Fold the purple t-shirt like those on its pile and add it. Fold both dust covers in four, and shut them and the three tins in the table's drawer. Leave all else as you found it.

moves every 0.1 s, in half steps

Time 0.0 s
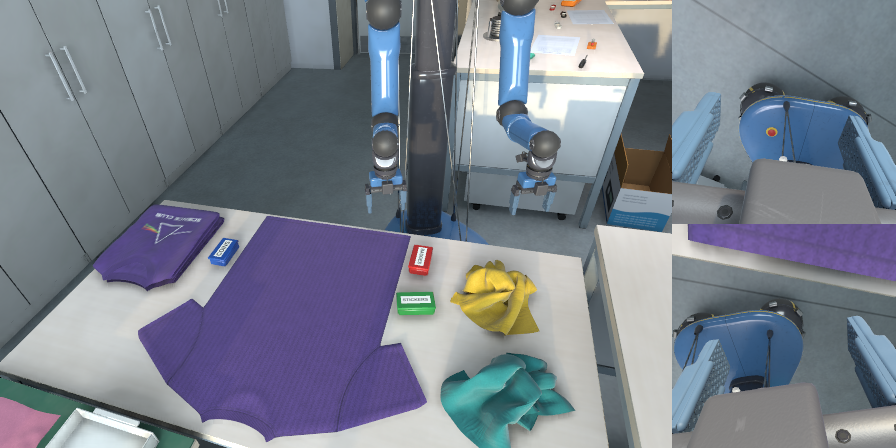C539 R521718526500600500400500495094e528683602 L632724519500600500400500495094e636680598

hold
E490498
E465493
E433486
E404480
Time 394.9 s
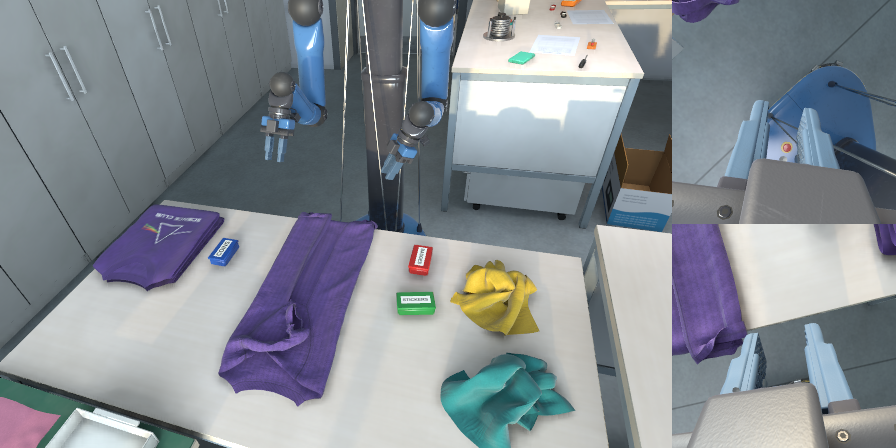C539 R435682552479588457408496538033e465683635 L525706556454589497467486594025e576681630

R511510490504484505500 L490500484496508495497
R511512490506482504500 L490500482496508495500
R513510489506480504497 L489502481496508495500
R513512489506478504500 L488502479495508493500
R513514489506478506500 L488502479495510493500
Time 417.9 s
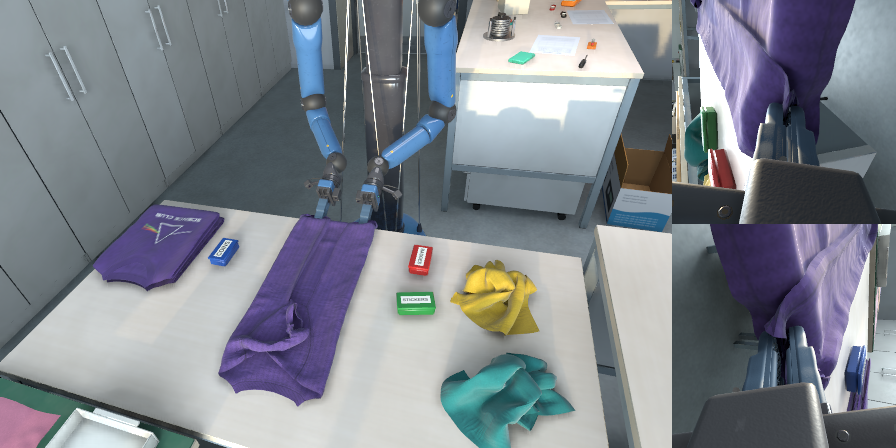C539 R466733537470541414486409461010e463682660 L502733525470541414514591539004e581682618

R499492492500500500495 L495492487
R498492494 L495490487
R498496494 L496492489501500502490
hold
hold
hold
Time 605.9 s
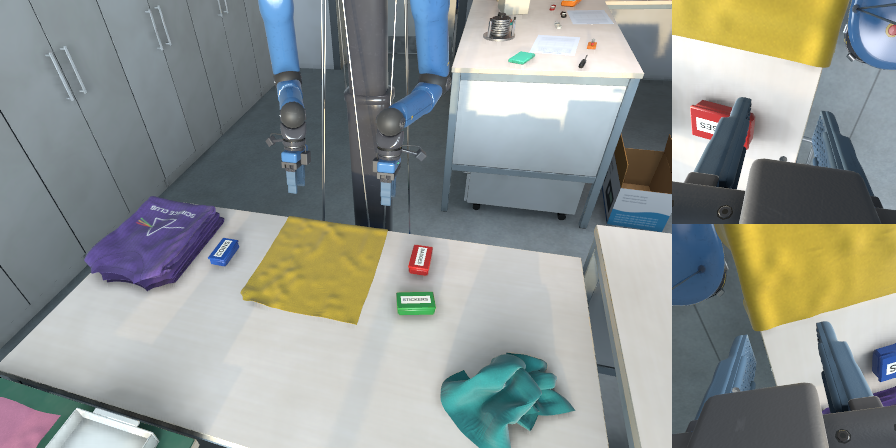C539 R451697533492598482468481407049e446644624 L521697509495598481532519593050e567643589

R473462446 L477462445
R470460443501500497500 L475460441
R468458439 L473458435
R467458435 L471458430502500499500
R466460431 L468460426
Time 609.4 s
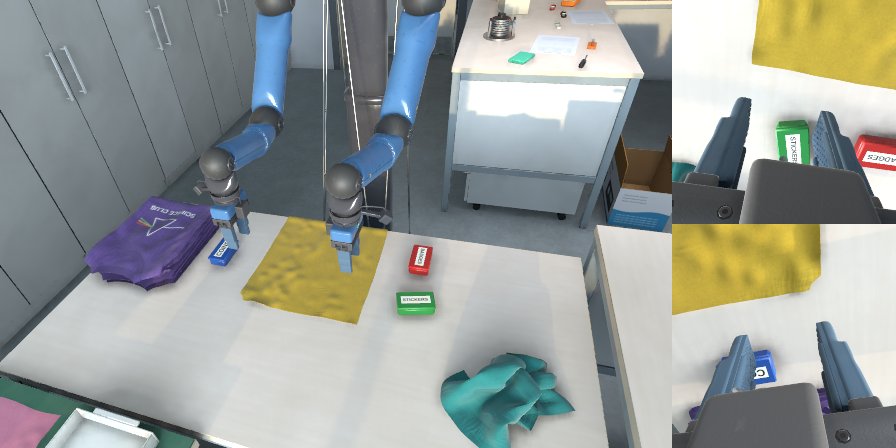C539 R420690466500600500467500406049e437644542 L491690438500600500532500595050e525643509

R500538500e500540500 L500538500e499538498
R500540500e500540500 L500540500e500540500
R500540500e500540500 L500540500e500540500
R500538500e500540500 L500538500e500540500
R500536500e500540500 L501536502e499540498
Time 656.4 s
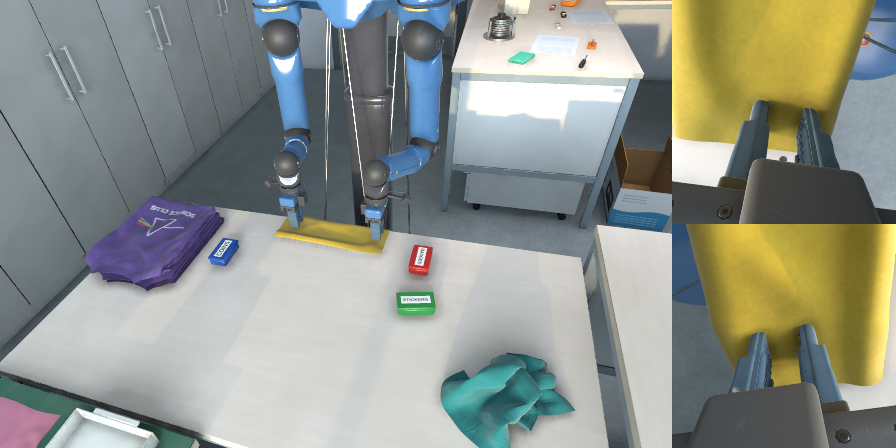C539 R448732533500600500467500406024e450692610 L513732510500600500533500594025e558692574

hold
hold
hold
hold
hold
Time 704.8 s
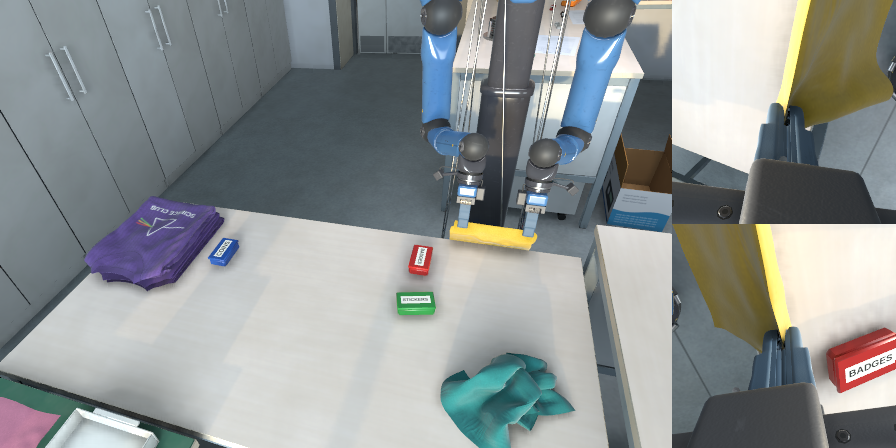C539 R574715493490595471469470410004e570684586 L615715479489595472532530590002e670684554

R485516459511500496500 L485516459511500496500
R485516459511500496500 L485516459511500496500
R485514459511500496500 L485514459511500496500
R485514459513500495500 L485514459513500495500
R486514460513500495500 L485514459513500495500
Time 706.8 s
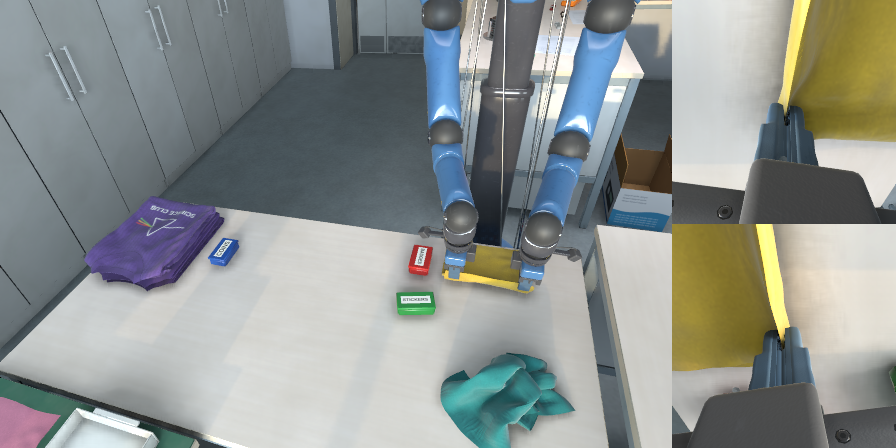C539 R561727458505599515468516407003e564658528 L603727443505598517533482593002e640660502

L499500498
hold
hold
hold
hold
R498500501
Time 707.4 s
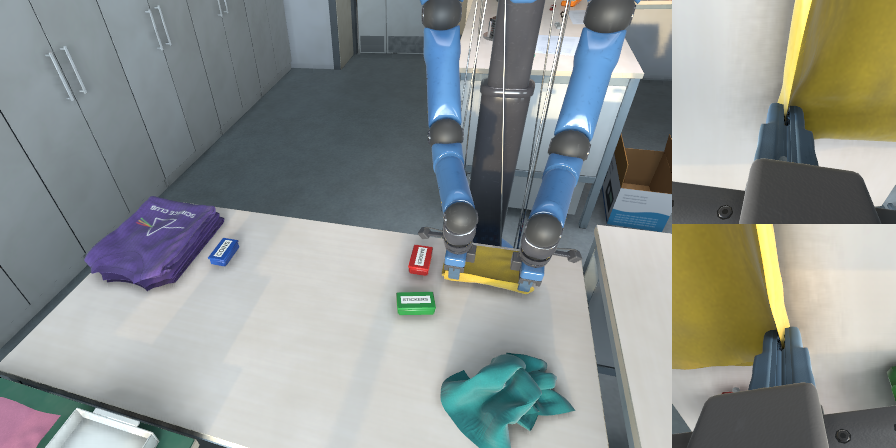C539 R561727458506599516468517407003e564658527 L603727443505598517533482593002e639660501

hold
hold
R500498500
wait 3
R500500500500500500510 L500498500500500500509
R500500500500500500508
hold
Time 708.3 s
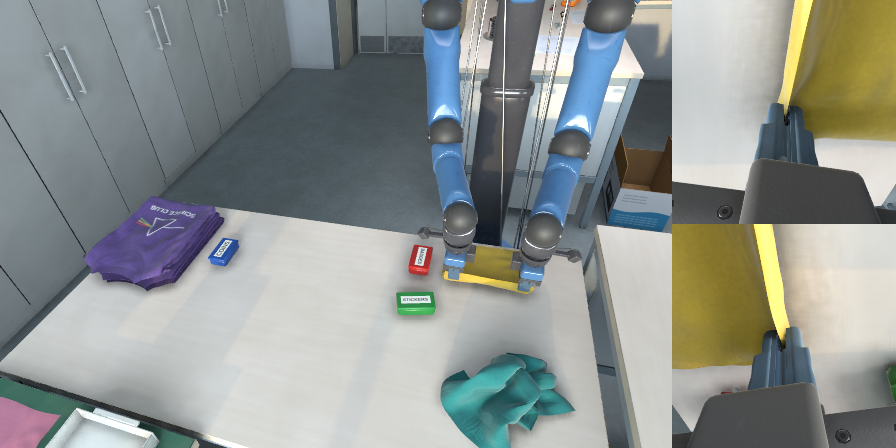C539 R561727457506599516468517407011e564658527 L602727443505598517533482593002e639660501

hold
hold
hold
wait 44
R499500498500500500511 L499500498500500500511
R497500492 L498500494
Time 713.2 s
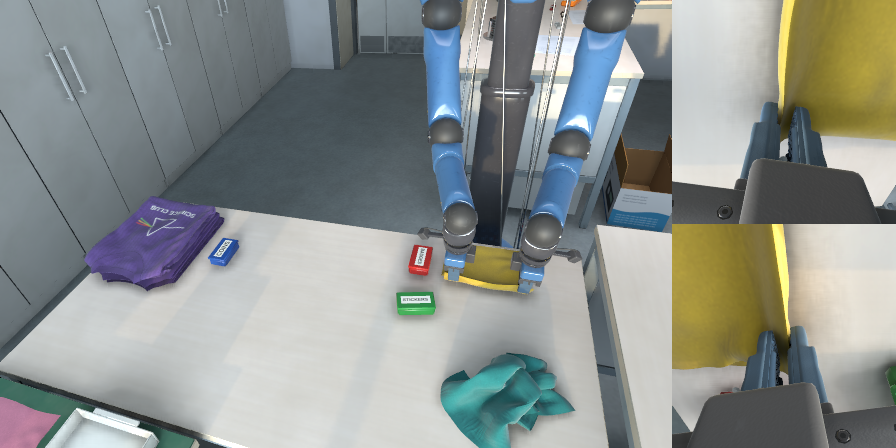C539 R561727457506599516468517407011e564657527 L602727442505598517533482593011e639660501

R494500489500500500522 L497500491500500500522
R494500489 L496500489
R496500489500500500525 L496502489500500500515
R496500489 L495500487
R496500489 L496500489
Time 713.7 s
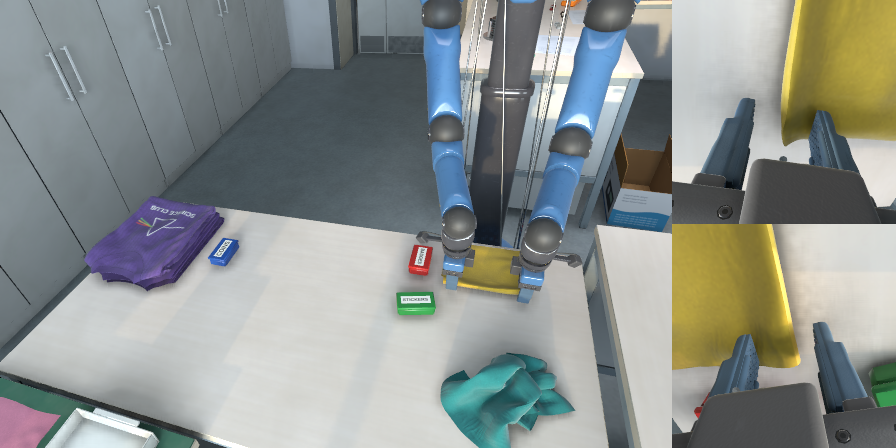C539 R559727454506598516468517407045e563653523 L601727439505598517533482593045e638656498

R496500489 L496500489
R497500492 L497500492
L499500496
R500500500
hold
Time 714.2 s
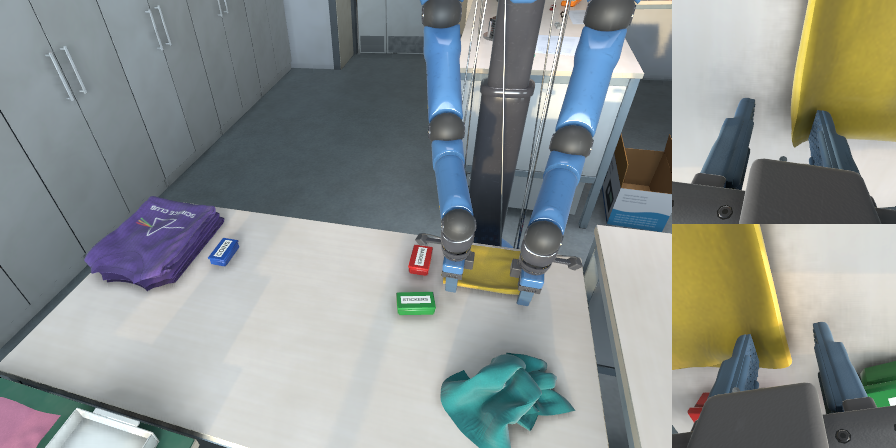C539 R559727452506598516468517407045e562650520 L601727438505598517533482593045e637653495

hold
R501498496498500501500 L497498499496500499500
R499498492494502502500 L496498495494500500500
R499496492492502503500 L495496493494500502500
R497494492492500503500 L497494491492500503500
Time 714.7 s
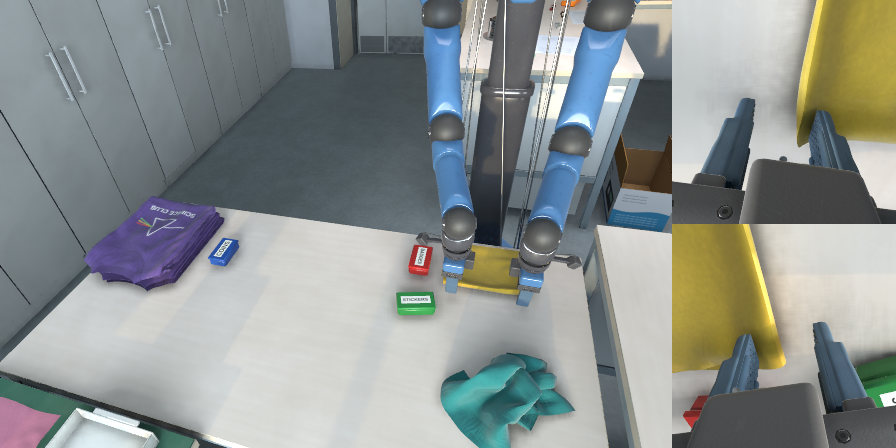C539 R558727451504599512467513407045e563651521 L600727436504599513533486593045e637654497

R497492492492500503500 L499492492491500503500
R495488491491500503500 L499488492489502504500
R493478492487500505500 L500478489486500503500
R491468493483500506500 L500468489484500503500
R491464493483500506500 L502462487483500506500
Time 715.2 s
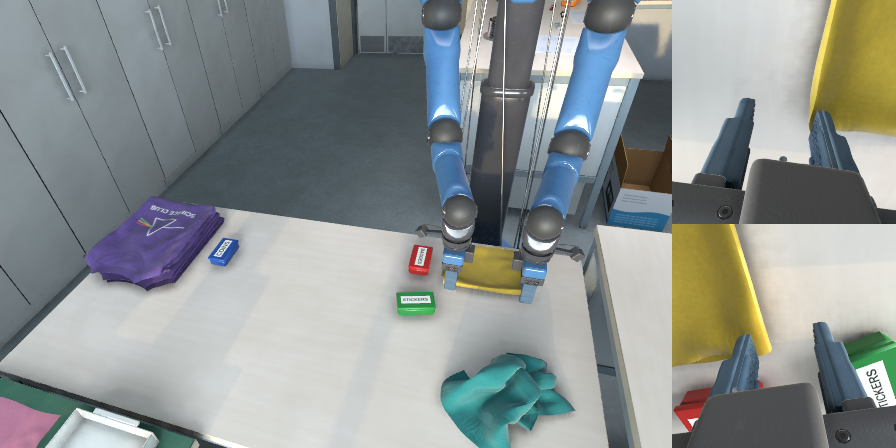C539 R557722448501600502466502406045e563658527 L600722433501600502533498594045e639660502

R490460491483500506503 L504460486481500507503
R492460488481500507500 L507462483481500507500
R492464484481500507506 L509466478481500507506
R493468479481500507500 L513466470481500507500
R492468477481500507500 L516468467481500507500
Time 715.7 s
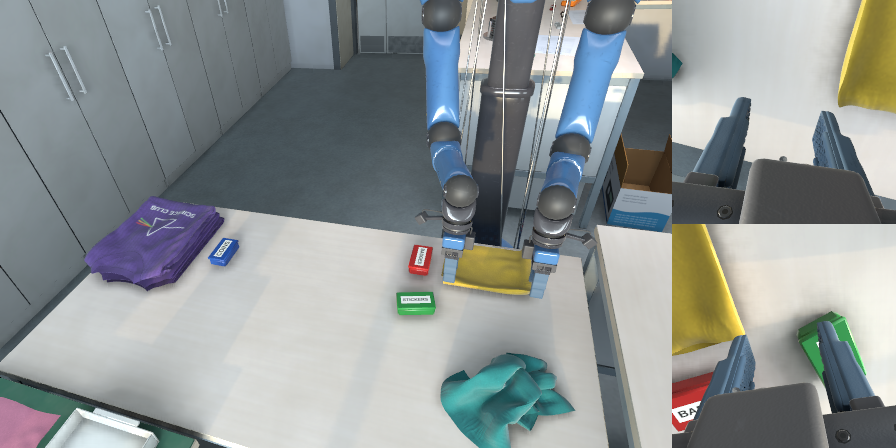C539 R554711444494598484467483407051e564663533 L602711428495598483533517593051e644665507

R493468475481500507500 L521468463481500507500
R494468470481500507504 L525470462481500507504
R495472468481500507500 L526472459481500507500
R495474468483500506500 L527472456483500506500
R495474468483500506500 L527474456483500506500
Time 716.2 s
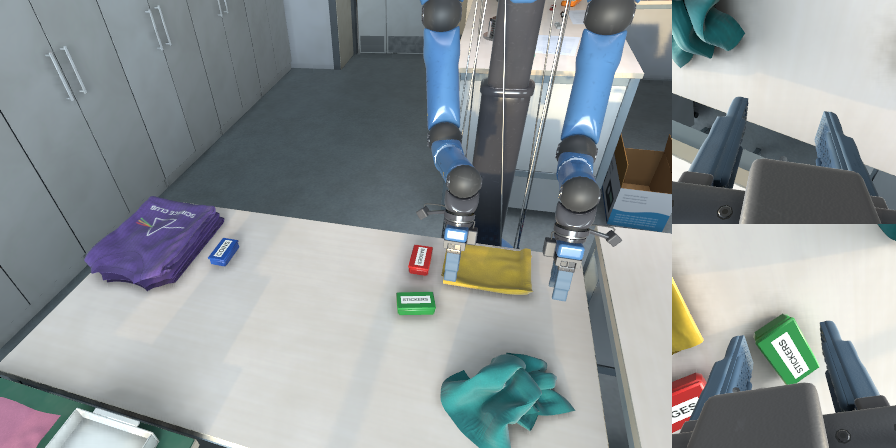C539 R552703435488593465469463413055e565664534 L609702415488593465531537587055e648667507

R495476468483500506504 L529478456483500506504
R496480470485500505500 L528482458487500505500
R498482471487500505500 L525482462487500505500
R499486475489500504500 L521484465489500504500
R499490479492500503500 L520488472491500503500
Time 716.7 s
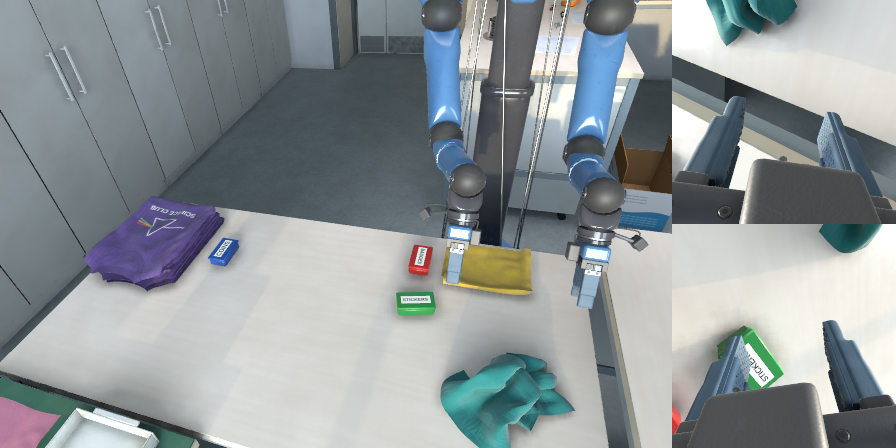C539 R552698427484587454471451418059e566663533 L616698404484587454529549582059e652667504

R498494488496500501500 L511494483
R499498496498500501500
L500498500
hold
hold
hold
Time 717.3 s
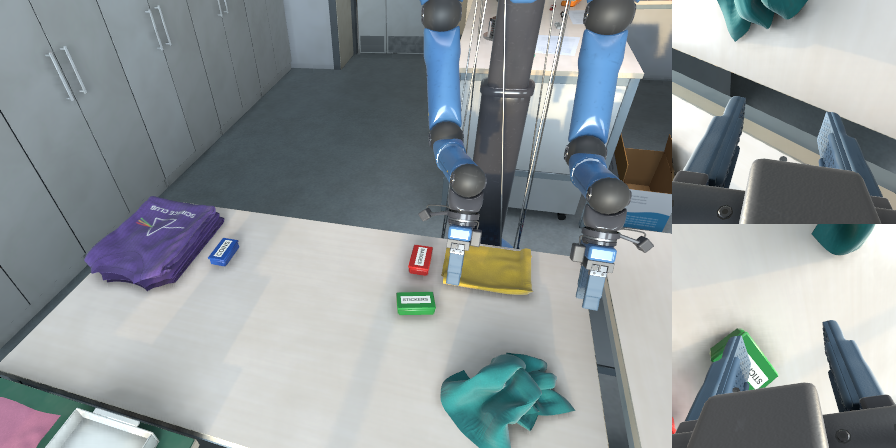C539 R551697426483587453471450418059e566662532 L617697403483587453529550581059e653666504

R491490512504500499500 L479492512504500499500
R480482522506500498500 L457482524506500498500
R471476532509500497500 L442474533509500497500
R465472538511500496500 L431470539511500496500
R461466539511500496500 L423468540511500496500
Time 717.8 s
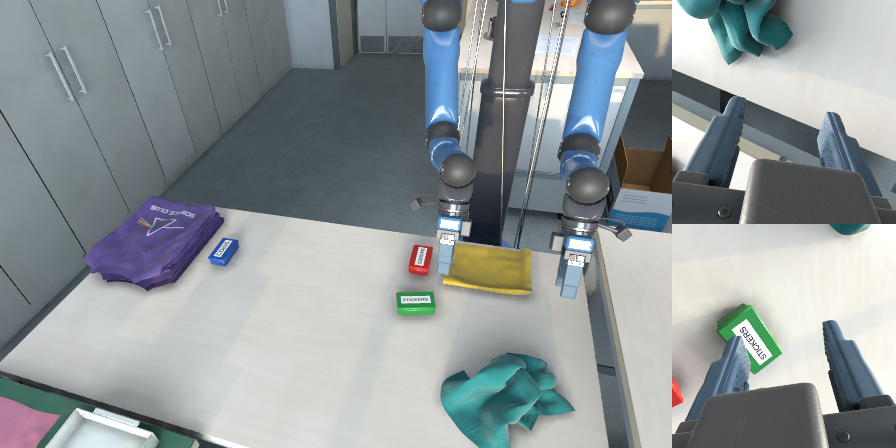C539 R545692433485590458470456415059e563663533 L605692410485590458530544585059e646664503

R462466541513500495500 L422468543513500495500
R463466539513500495500 L424466542513500495500
R464470536511500496500 L429470540511500496500
R471474532509500497500 L440474534509500497500
R477478525508502497500 L454480525509500497500
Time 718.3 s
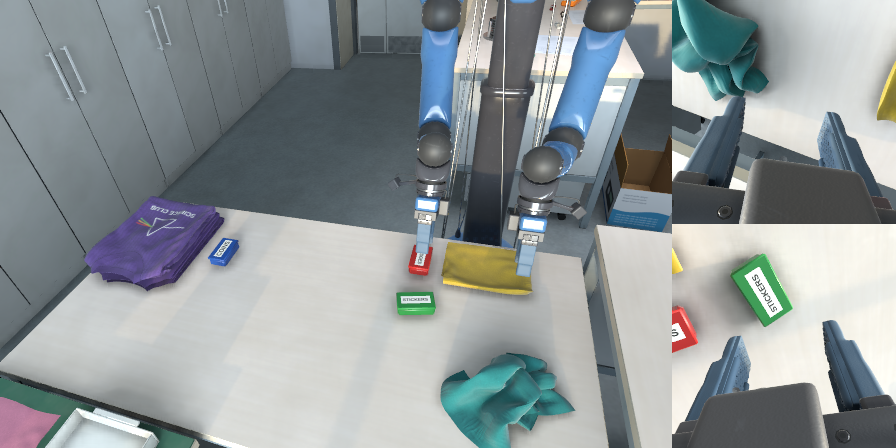C539 R536684443489594468468466411059e557662533 L585684421489594468532533589059e634657501

R488488515506502498500 L473488514
hold
R502500499 L503500501
hold
hold
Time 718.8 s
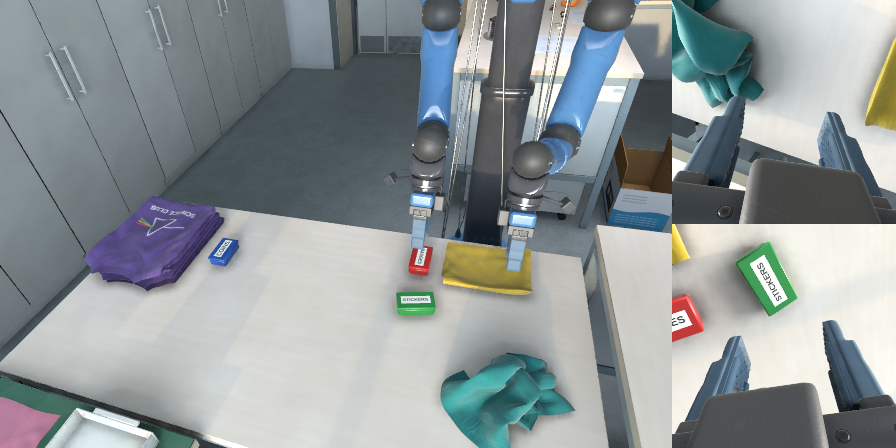C539 R534682445490595471467469411059e556661532 L582683422490595471532531590059e631655500

hold
B502498501
B505495506
B510490513
B515484520
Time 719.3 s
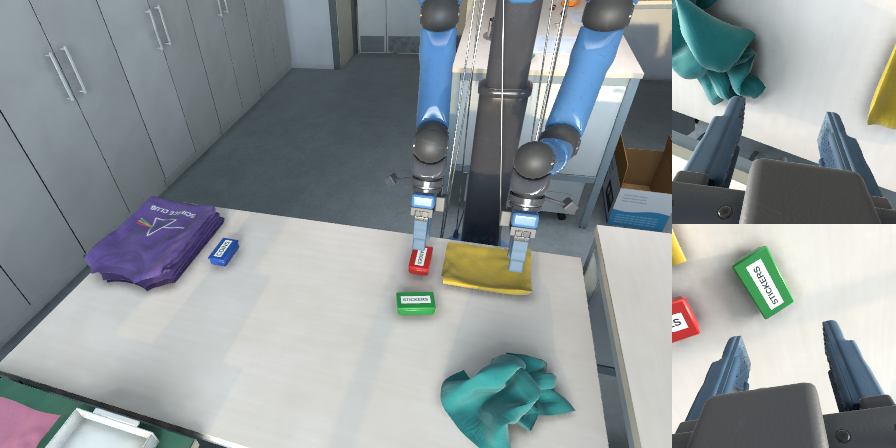C539 R534682443490595470468469410059e554661530 L582682421490595470531531590059e630655499

B519479526
B523476531
B526473535
B528470538
B530469540
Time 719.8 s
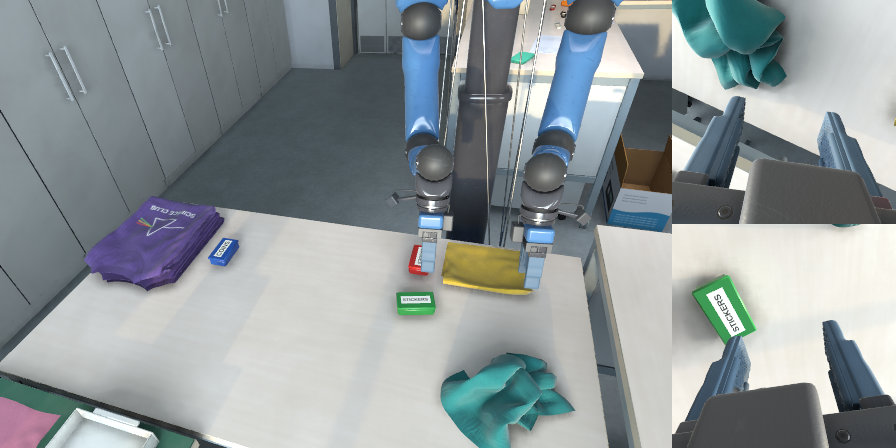C539 R536682423494595469480469407059e545661513 L586683408494595469519531593059e624655492

B531469541
B530469541
B529469540
B528471538
L500498502 B525474535
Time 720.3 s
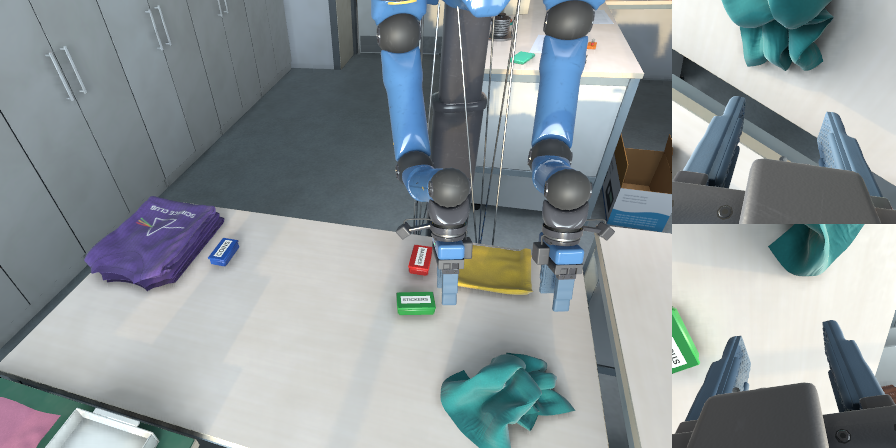C539 R541683402499595469494469405059e537661490 L593683394499595469505531595059e618655482

B522477530
B518481524
B513485518
B508490512
B504496506
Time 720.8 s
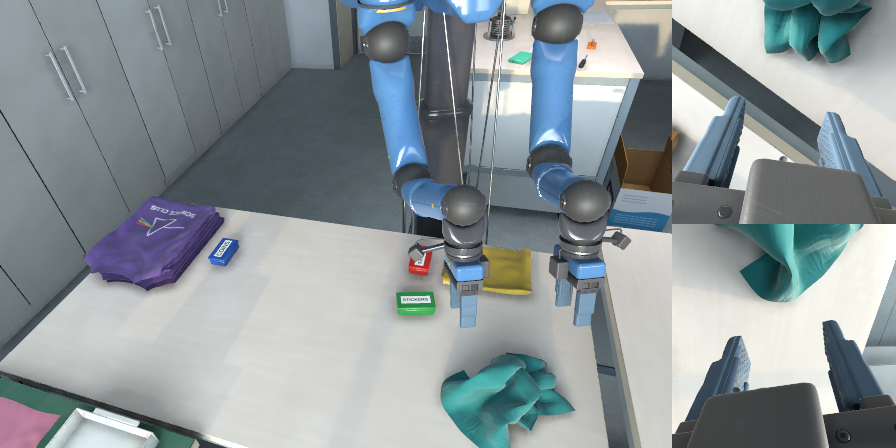C539 R546683388502595469503469405059e534661477 L599683385502595469496531595059e616655476

hold
hold
hold
hold
hold
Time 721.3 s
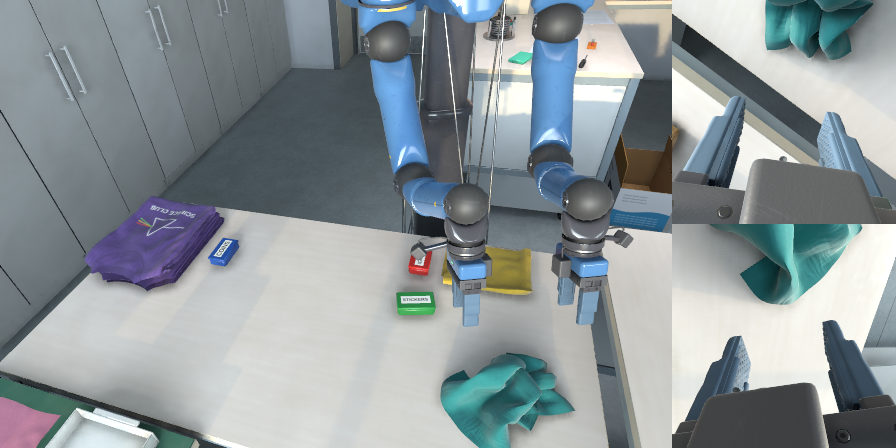C539 R547682388502595469504469405059e534661477 L600683385502595469495531595059e616655476

hold
hold
hold
hold
R500506500e500506500 L500506500e500506500
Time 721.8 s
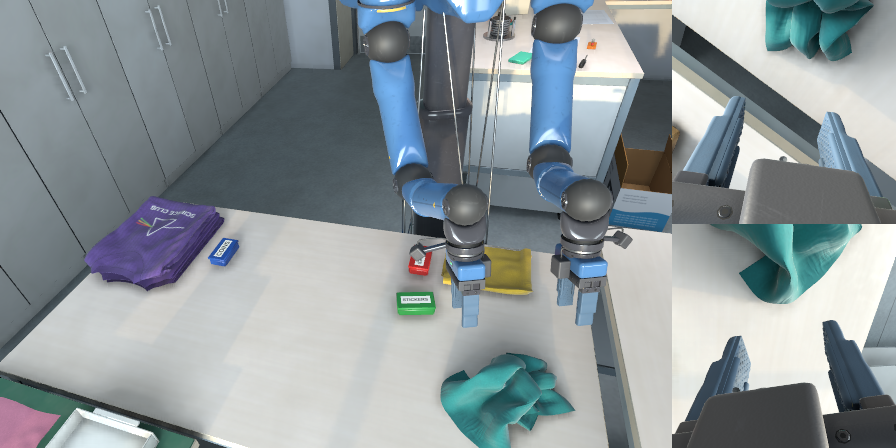C539 R547682388502595469504469405059e534661477 L599683385502595469496531595059e616655476

R500518500e500520500 L500518500e500520500
R500534500e500534500 L500534500e500534500
R500546500e500542502 L500546500e500542502
R500552500e500544504 L500552500e500544502
R500544500e500542502 L500544500e500542502
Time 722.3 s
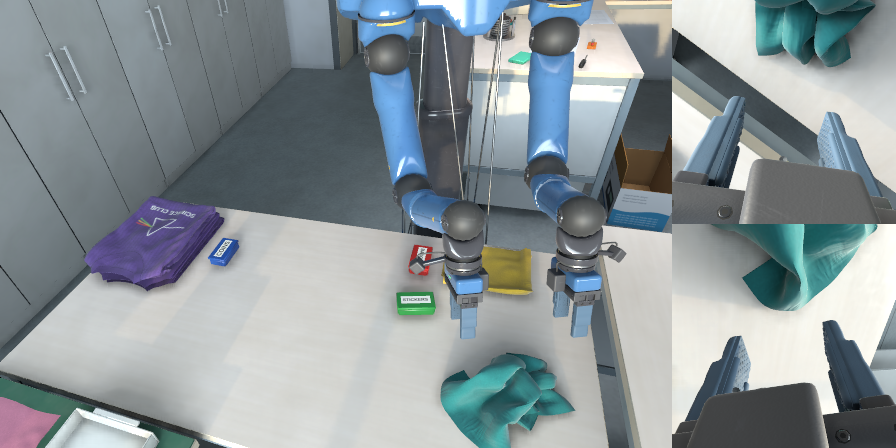C539 R547693388502595469504469405059e534670478 L599693385502595469496531595059e616664477

R500538502e500540500 L500538500e500540500
R500536502e500540500 L500536502e500540500
R500538500e500540500 L500536502e500540500
R500538500e500540498 L500538500e500540500
R500538500e500540500 L500538500e500540500
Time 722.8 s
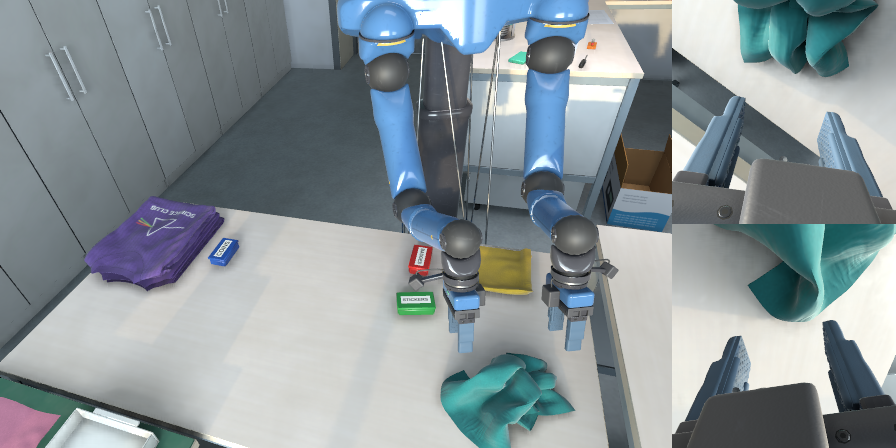C539 R547704388502595469504469405059e534682478 L599704385502595469496531595059e616675477

R500532500e500538498 L500532500e500538498
R500518500e500528496 L500520500e498528496
hold
hold
L500498502
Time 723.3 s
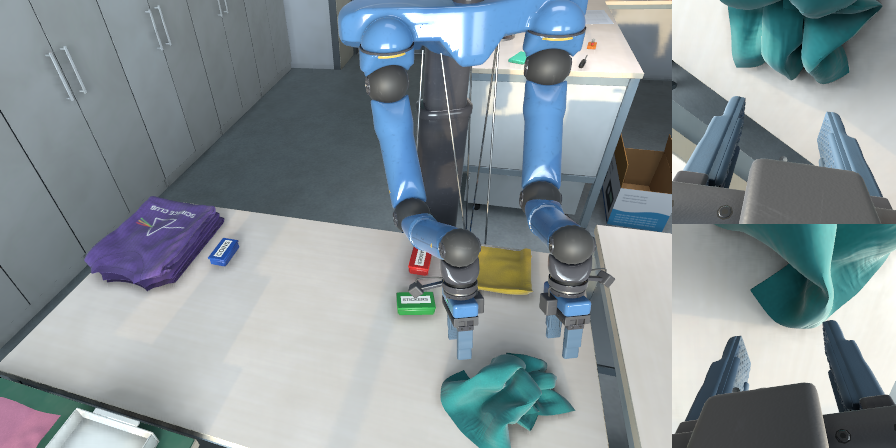C539 R547708388502595469504469405059e534687477 L599709385502595469496531595059e616681476

hold
hold
R500502500502506500500 L500502500502498500500
R500504498504514498500 L498504502
R500504498504518496500 L498502502502498500500
